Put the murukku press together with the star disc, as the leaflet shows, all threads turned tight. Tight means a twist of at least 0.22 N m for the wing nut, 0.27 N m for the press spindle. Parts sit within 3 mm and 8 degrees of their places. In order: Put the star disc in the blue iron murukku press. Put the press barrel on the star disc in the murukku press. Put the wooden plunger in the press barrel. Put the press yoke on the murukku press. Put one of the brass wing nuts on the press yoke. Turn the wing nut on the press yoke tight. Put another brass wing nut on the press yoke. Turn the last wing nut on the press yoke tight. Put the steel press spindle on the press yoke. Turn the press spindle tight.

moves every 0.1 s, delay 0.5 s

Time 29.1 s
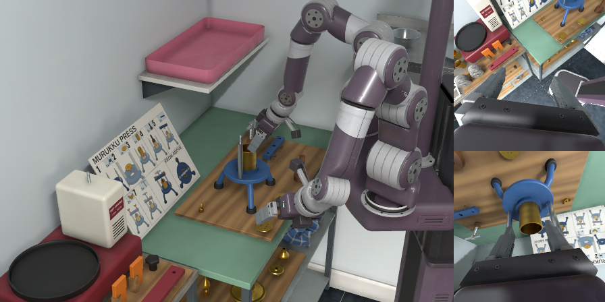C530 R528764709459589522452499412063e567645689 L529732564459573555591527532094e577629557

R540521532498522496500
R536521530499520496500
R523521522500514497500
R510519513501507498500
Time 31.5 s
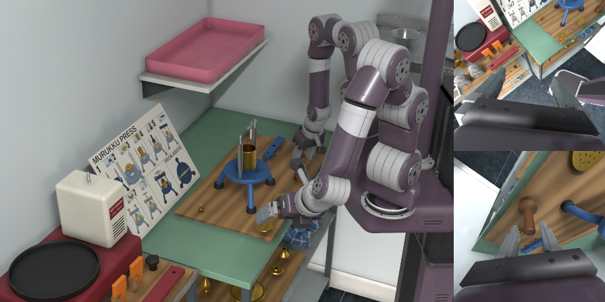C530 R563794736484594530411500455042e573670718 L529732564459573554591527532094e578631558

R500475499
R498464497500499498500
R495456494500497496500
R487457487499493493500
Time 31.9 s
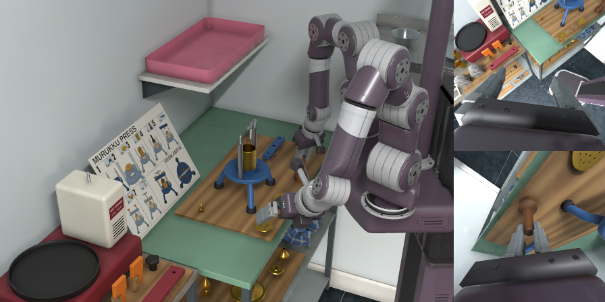C530 R563794736485594530411500455021e573670718 L529732564459573554591527532094e578631558

R480461480498489492500
R473465474496485495500
R470468471493483499500
R468469470491482504500
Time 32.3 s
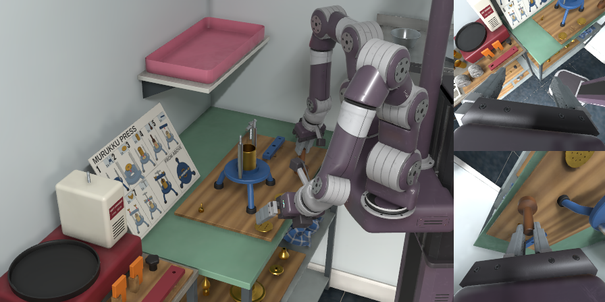C530 R562782736486594530411502454021e575656709 L529732564459573554591527532094e578631558

R468468470491481508500e533490458 Le500499500
R470466470495481509500e530491460
R468465472500482508500e520488470
R464469479504485505500
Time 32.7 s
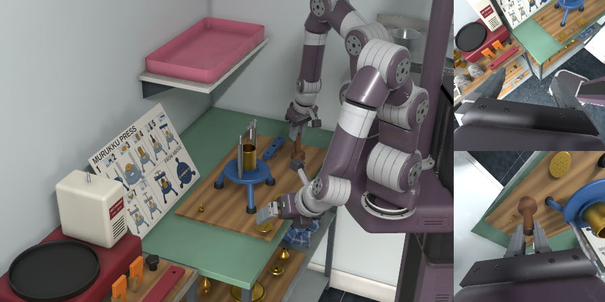C530 R553765726490596525421507439021e570640699 L529732564459573554591527532094e578631558

R459476488507488502500
R456488501505492501500
R456498510
R467503511501499501500
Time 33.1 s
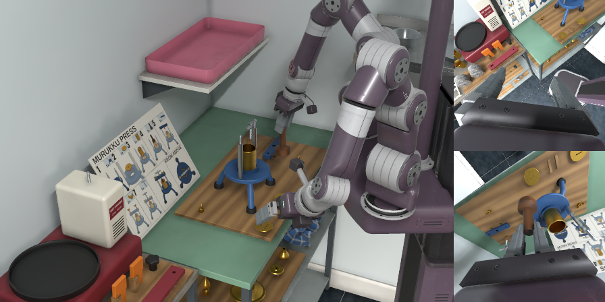C530 R538750712474596512443495418021e580635683 L530732564459573554591527532094e578630558

R480506507
R491504503
hold
hold
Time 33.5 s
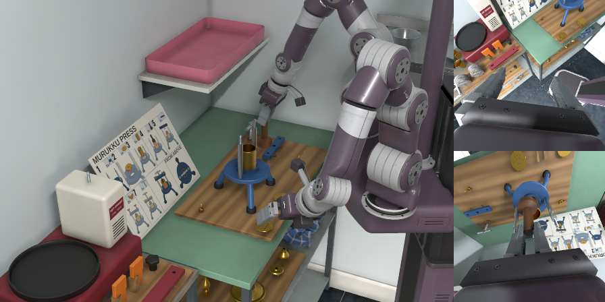C530 R521744712471595515453500412021e570631686 L529732564459573554591527532094e577630557

hold
hold
hold
hold
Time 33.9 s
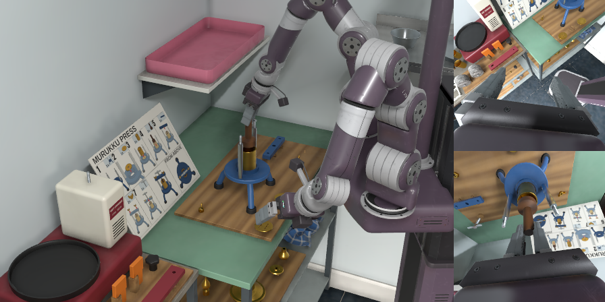C530 R515746714470594516454500411021e565633688 L529732564459573554591527532094e577630557

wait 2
R501503499
R500508498500500501500
R500510499
R501511500
R501513500
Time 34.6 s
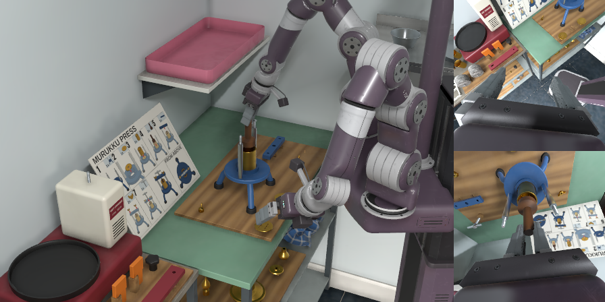C530 R515746714470594516454500411021e565633688 L529732564459573554591527532094e577630557

R501516500500500500500e485508508 Le500501500
R500522500e480513511
R500528500e479519512
R501526500e482518509
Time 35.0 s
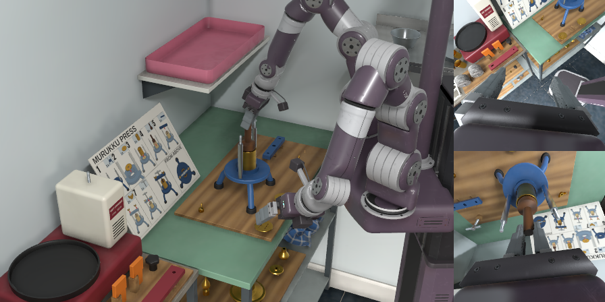C530 R515751714470594516454500411021e562635689 L529732564459573554591527532094e577630557

R501519500
R501514499
R502510499
R502505500
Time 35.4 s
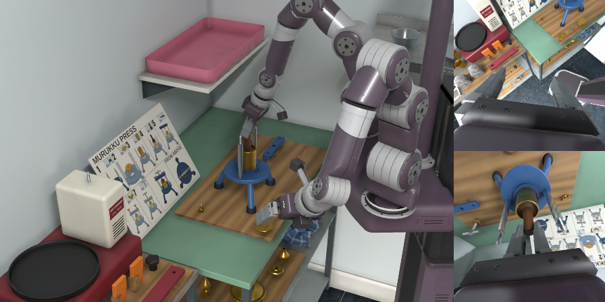C530 R515761714470594516454500411021e554641693 L529732564459573554591527532094e578630558

R501501500
hold
hold
R501500500500500500519
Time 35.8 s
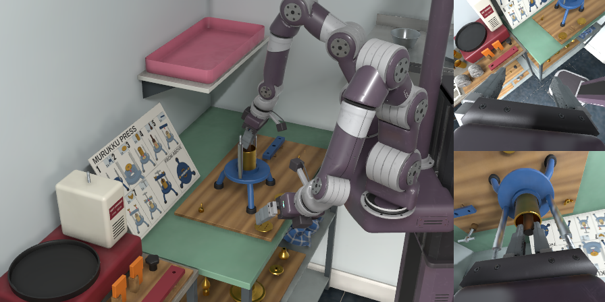C530 R515768714470594516454500411021e549647696 L529732564459573554591527532094e578630558

hold
hold
hold
R503493499
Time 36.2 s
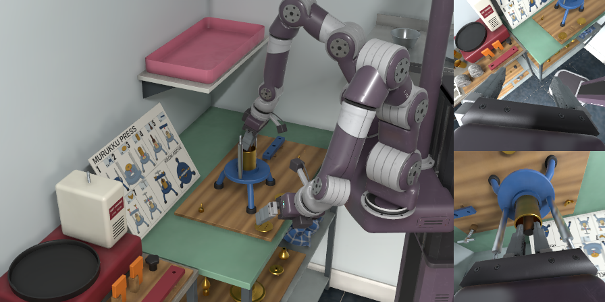C530 R515768714470594516454500411021e549647696 L529732564459573554591527532094e578630558

R507481497
R516473492
R528472487
R539480492498504498500
R545493505495510494500
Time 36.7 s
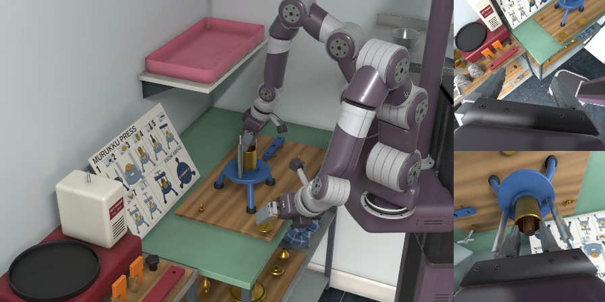C530 R515768714470594516454500411040e550646696 L529732564459573554591527532094e578630558

R543505522493516491500
R536512537493522491500
R530515545494524493500
R527514549497525496500e510516529 Le500499500
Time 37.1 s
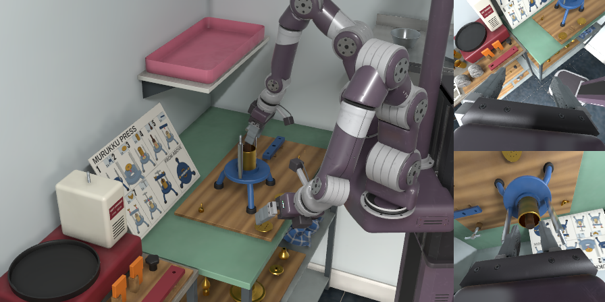C530 R524758710470594516453500412040e562636690 L529732564459573554591527532094e578630558

R522514550500527498500
R516515551502529498500
R508517551505530497500
R501519550508530497500
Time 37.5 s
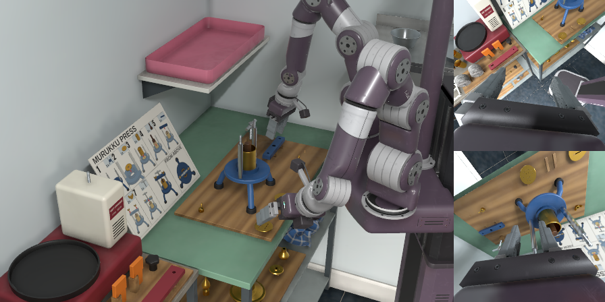C530 R540761720484598513431498427040e563638702 L529732564459573554591527532094e578630558

R494521548510530498500
R490522546511530498500
R489522545512529499500
R489523545513529501500
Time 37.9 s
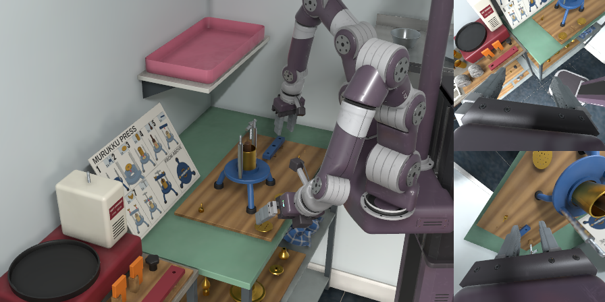C530 R548769741493598516408500461040e568650709 L529732564459573554591527532094e578630558

R490527540513525501500
R492534532511520501500
R494534521509514502500
R497528510
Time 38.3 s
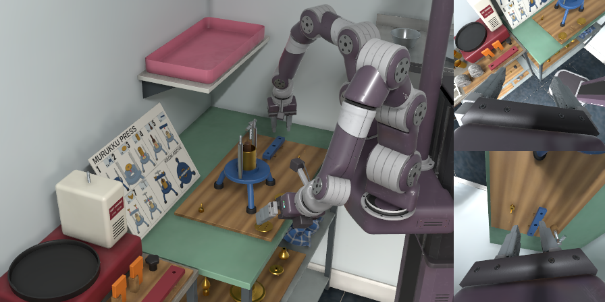C530 R545779761507595529400506505040e564669713 L529732564459573554591527532094e578630558

R500518503503502501500
hold
R501501499
hold
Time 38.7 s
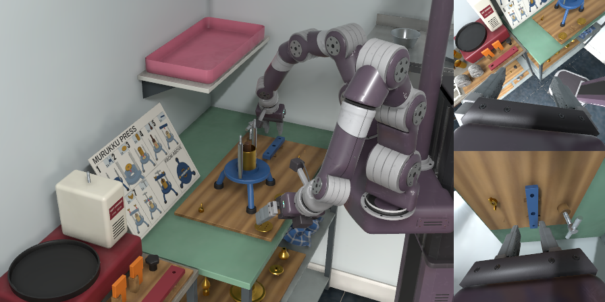C530 R541794778519590539409502541040e558690719 L529732564459573554591527532094e578630558

hold
hold
R503509504500499500508
R505519507
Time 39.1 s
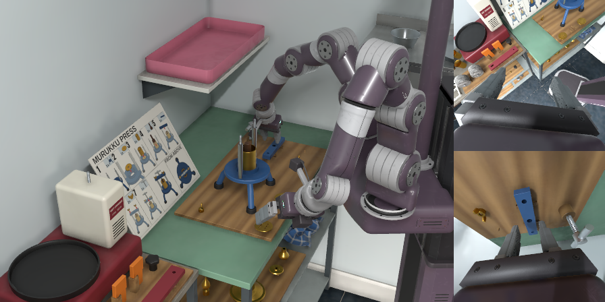C530 R540799779519589541410500543040e557695720 L529732564459573554591527532094e578630558

R505522508
R504520508
R504517507
R503513506
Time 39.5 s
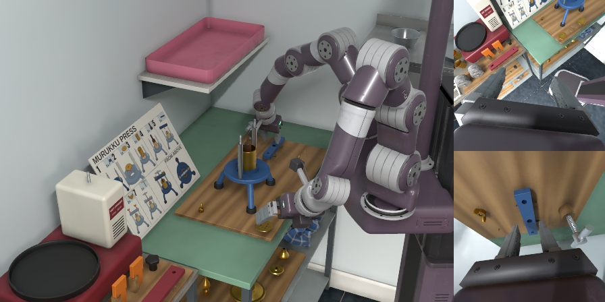C530 R541801779519589541409500542041e557696720 L529732564459573554591527532094e578630558

R502506503
hold
hold
R501499499500499500500
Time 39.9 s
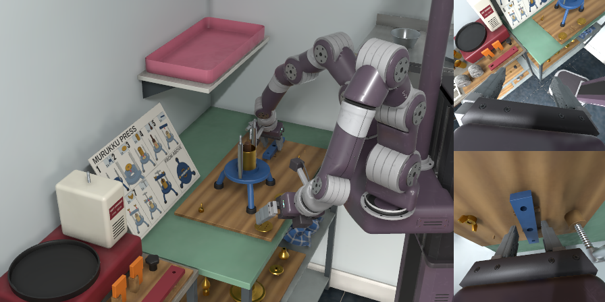C530 R542810783519589541409500542048e557705723 L529732564459573554591527532094e578630558

hold
hold
R500499500500500500460
R500499499500500500460
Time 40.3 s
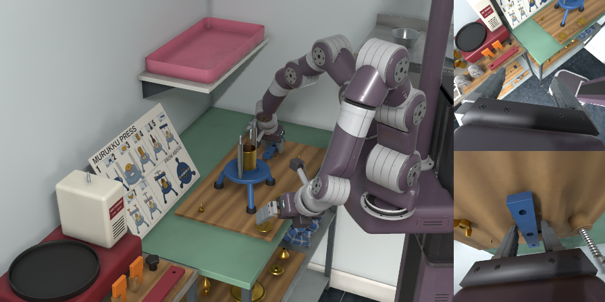C530 R543812784519589541409500542048e558707724 L529732564459573554591527532094e578630558

R501499499500500500460
R501499499500500500490
R501496499500500500490
R501486498500500500490
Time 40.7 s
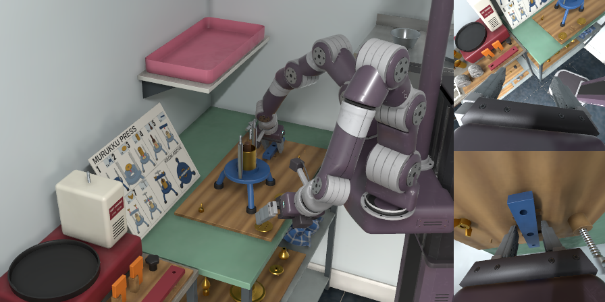C530 R543812784519589541409500541048e558707724 L529732564459573554591527532094e578630558

R502473496
R507463486
R512457474500501501500
R512459464496501502500
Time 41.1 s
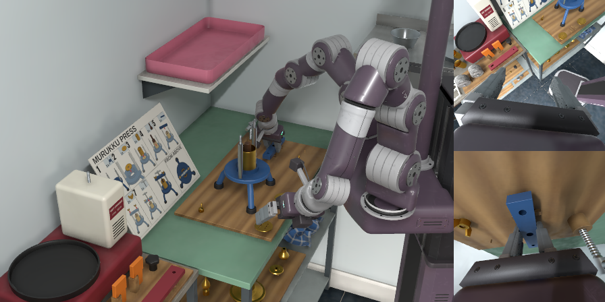C530 R543812783519589541409501541030e558707724 L529732564459573554591527532094e578630558

R511464458491500503500
R507471454486500505500
R504475450483500507500
R501476449484500506500
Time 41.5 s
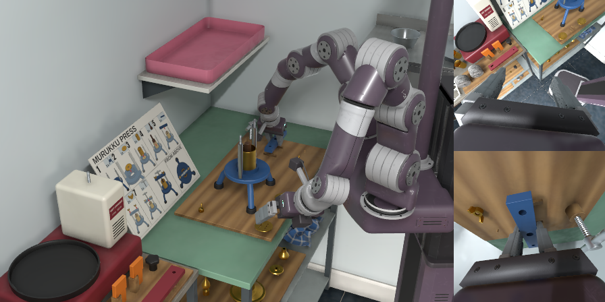C530 R545799778518589541409499541030e561692719 L529732564459573554591527532094e578630558

R498475451488500505500
R494473452493500503500
R492471453
R490470455501500499500
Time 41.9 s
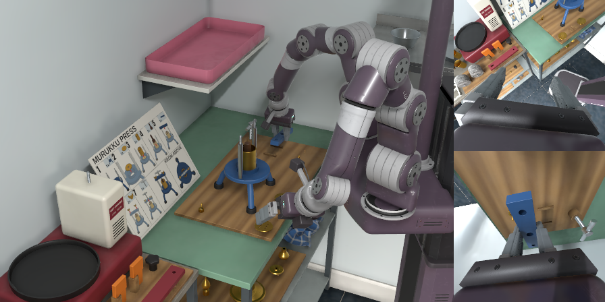C530 R548786757510597524409500541030e565672712 L529732564459573554591527532094e578630558

R487469457504500498500e503477465
R486469459507500497500e498475468 Le501500500
R484469460509500496500e496477470
R484469461510500496500e494479471 Le500501499
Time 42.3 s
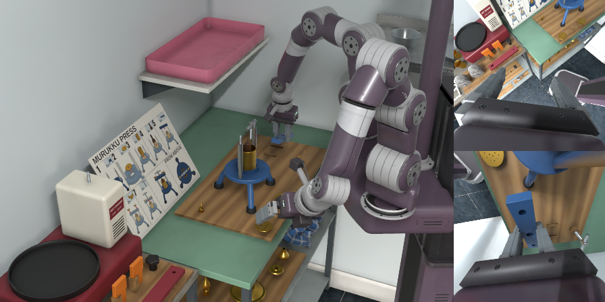C530 R545773735506599514409500541030e567658702 L529732564459573554591527532094e578630558

R483468462510499496500e491480473 Le500501499
R484469463510499495500
R483472468509500496500
R481481482506500497500
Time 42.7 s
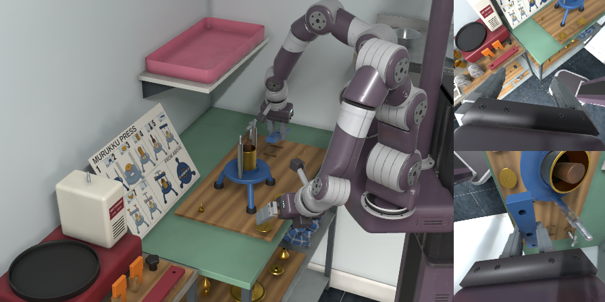C530 R538760717512596526409500541030e567648687 L529732564459573554591527532094e577630558

R481490495503500499500
R488495501
Re488493501
Re490493501
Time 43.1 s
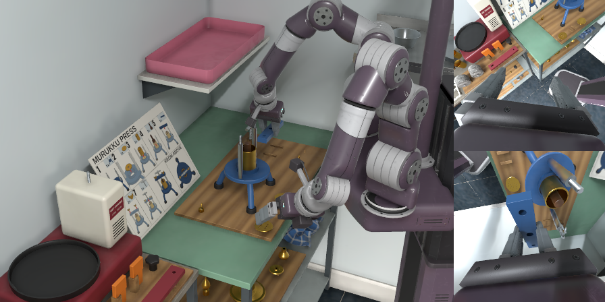C530 R532749704517590539408500540030e565642675 L529732564459573554591527532094e578630558

Re491494500
Re493496500
Re494497500
Re494497500
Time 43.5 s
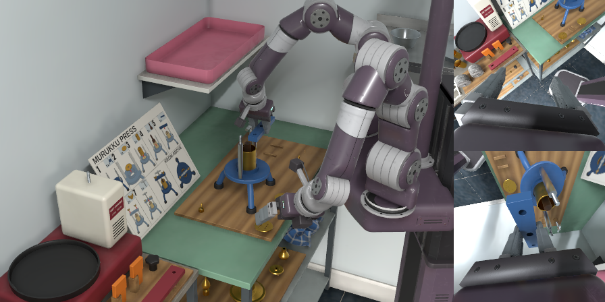C530 R526747703518589541408500540030e561642675 L529732564459573554591527532094e578630558

Re494497500
R501498500e494497500
Re494497500
hold
R501498500501500499500
R500498501
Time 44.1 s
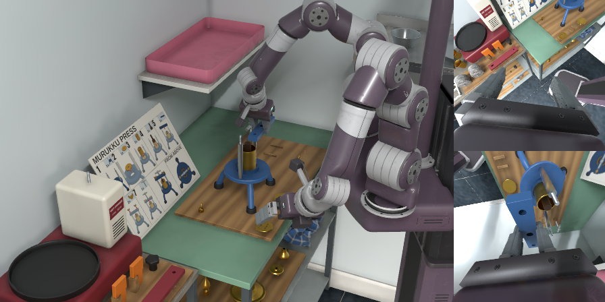C530 R527747703518589541408500540030e560642675 L529732564459573554591527532094e578630558

R494498507
R487497515
R482497520
R480498521
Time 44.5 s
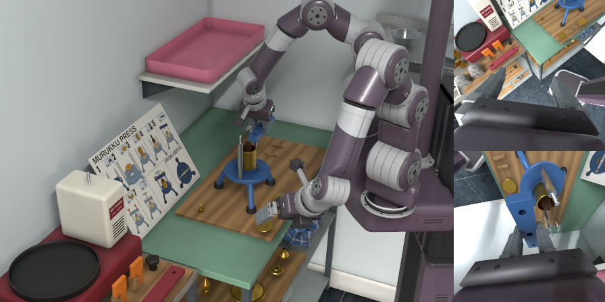C530 R527747703518589542408500540030e559641675 L529732564459573554591527532094e578630558

R484499516501500500500
R491501510
R496503505
R499505501
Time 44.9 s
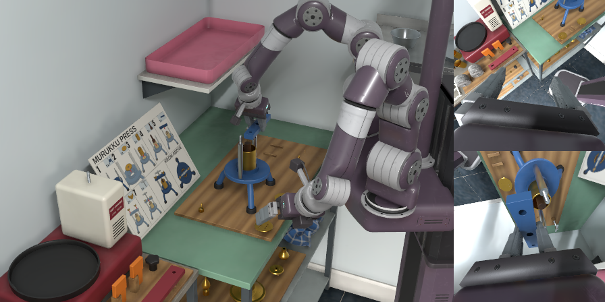C530 R521747708519589541408501540030e555643677 L529732564459573554591527532094e578630558

R501506499
R501506499
hold
hold
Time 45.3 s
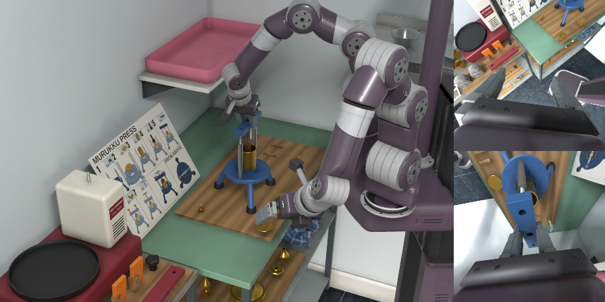C530 R516748714519589542408501540030e551646680 L529732564459573554591527532094e578630558

R502498500
hold
hold
hold
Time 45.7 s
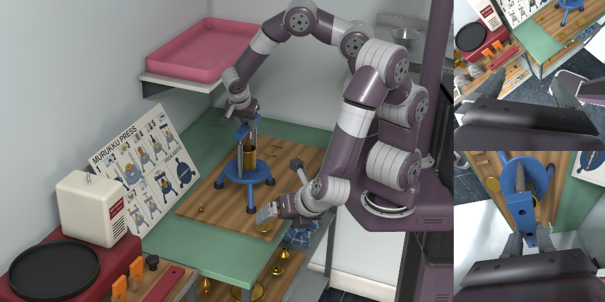C530 R516752714519589542408501540030e550648680 L529732564459573554591527532094e578630558

R500506499
R501513499
R501513500
R501509500
R501504499500500500500
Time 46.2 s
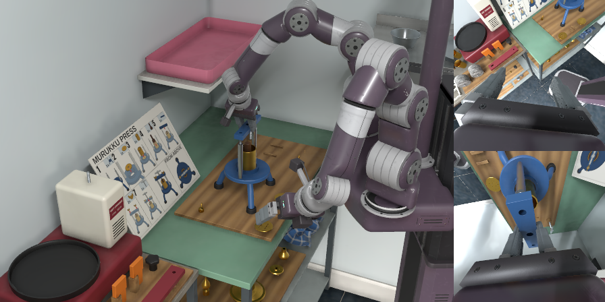C530 R516752714519589542408500540030e550648680 L529732564459573554591527532094e578630558

hold
hold
R502501500500500500512
hold
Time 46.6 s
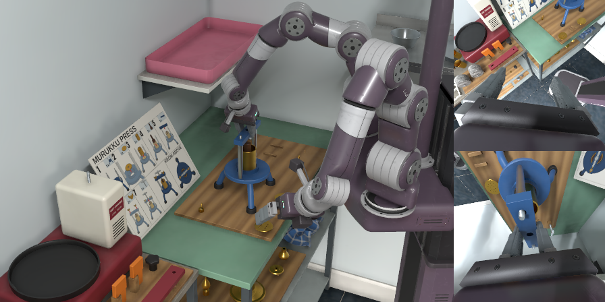C530 R516758714519589542408501540030e547651681 L529732564459573554591527532094e578630558

hold
hold
R500497500
R498488495499500501500
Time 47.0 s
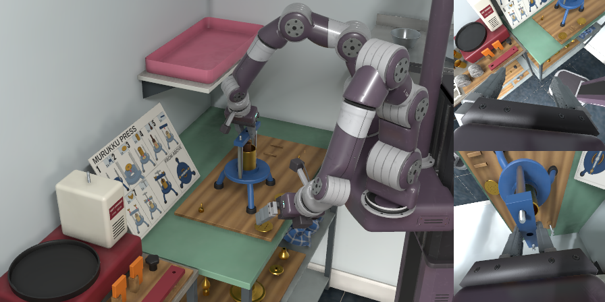C530 R516758713519589542408501540043e547652681 L529732564459573554591527532094e577630558

R493479488498499502500
R483475480494495507500
R471475473489492513500
R462480469486489517500
R457486468484487519500
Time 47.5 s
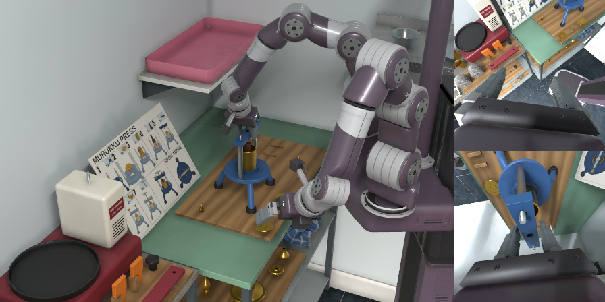C530 R516757713519589542408501540042e547650680 L529732564459573554591527532094e578630558

R455496468485486518500
R456505469489487514500
R463520472493490505500
R471534478498492496500
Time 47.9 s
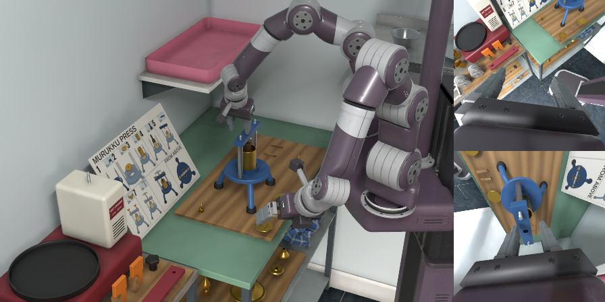C530 R506747703503594533406492532042e554643677 L529732564459573554591527532094e577630558

R480544484501494490500
R488549489503497487500
R492550492504498489500
R495551494503498491500
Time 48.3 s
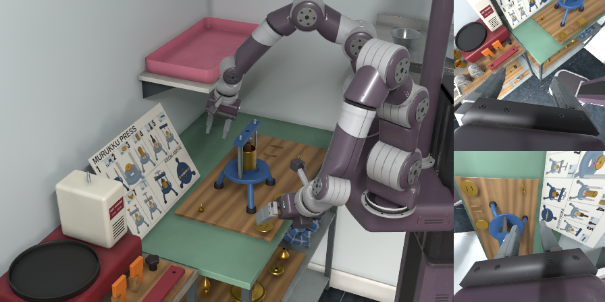C530 R487747690478597514405476517042e549646676 L529732564459573554591527532094e578630558

R497552496502499494500
R498552498501499497500
R500551499
R501548500
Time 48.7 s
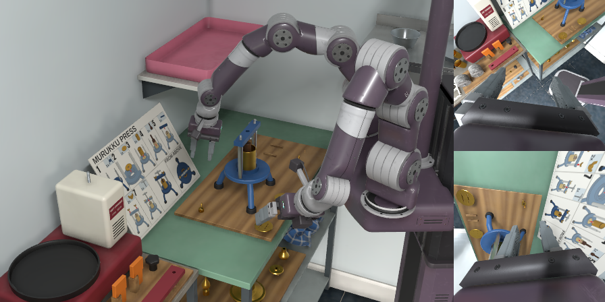C530 R479767683493599515401492510042e531664673 L529732564459573554591527532094e578630558

R501538501
R501526501
R501513500
R502504500500500500500
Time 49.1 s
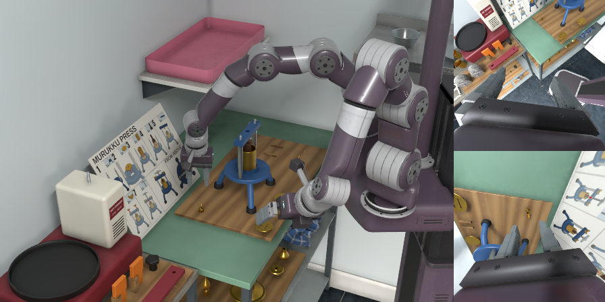C530 R477789682502598517400501509042e523683672 L529732564459573554591527532094e578630558

hold
hold
hold
hold
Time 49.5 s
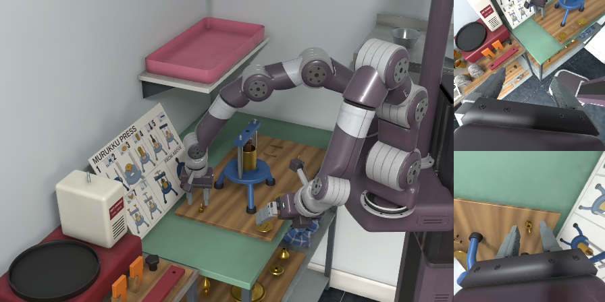C530 R477804682502599517400500509042e521694672 L529732564459573554591527532094e578630558

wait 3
R503507508500499500480
R505514515
R504516514
R503513510
R502507505
